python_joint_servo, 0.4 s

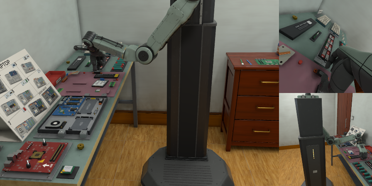R joints 105 31 75 -36 -96 71, -198 -570 23, 0 0 -100, -100 7 0, 10, tips 22 36 129, 24 77 131, 8 52 89, -13 48 80. Torso joints 611. Base. Camera 1442 -106 618, -90 -11 -41, -11 99 -4
arm.servo_j([1.840, 0.543, 1.315, -0.635, -1.684, 1.241])
arm.gripper.move(0.010)
arm.move_thumb(0.022, 0.036, 0.129)
arm.move_index(0.024, 0.077, 0.131)
arm.move_middle(0.008, 0.052, 0.089)
arm.move_ring(-0.013, 0.048, 0.080)
torso.move(0.611)
base.move(0.000, 0.000, 0.000)

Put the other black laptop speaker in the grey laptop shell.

arm.servo_j([1.839, 0.542, 1.264, -0.631, -1.640, 1.273])
arm.gripper.move(0.009)
arm.move_ring(-0.013, 0.049, 0.080)
